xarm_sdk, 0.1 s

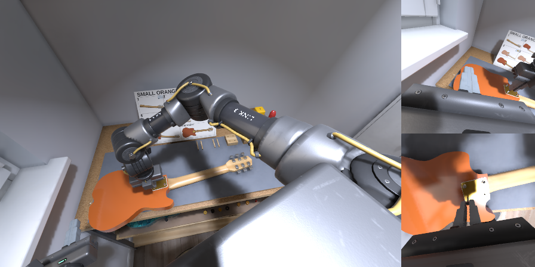R 462 -2 108, 8 -2 -100, -21 -98 0, 8. L 393 226 221, 97 -3 -26, -3 -100 0, 0. Base. Camera 118 -38 747, 58 -32 -75, -49 -87 0
right.set_servo_cartesian([462.0, -2.4, 107.7, 179.9, -4.9, -11.9])
right.set_gripper_position(60)
left.set_servo_cartesian([392.7, 226.1, 221.1, -179.6, -74.9, -1.9])
left.set_gripper_position(0)
base.move(0.0, 0.0, 0.0)

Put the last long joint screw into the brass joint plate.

right.set_servo_cartesian([462.1, -2.3, 101.6, 179.9, -5.0, -11.9])
right.set_gripper_position(3)
